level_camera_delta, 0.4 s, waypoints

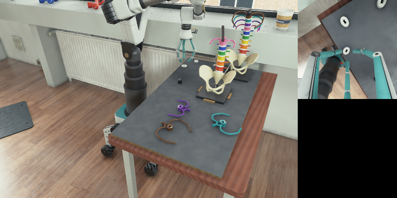R 208 647 1425, 0 100 0, 4 0 -100, 43, tips 0 -28 200, 24 14 199, -24 14 200. Base. Camera 1451, -2 55 83, 100 4 0

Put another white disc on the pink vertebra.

R501539504501490500501t500500500i500500500m500500500 B500500500
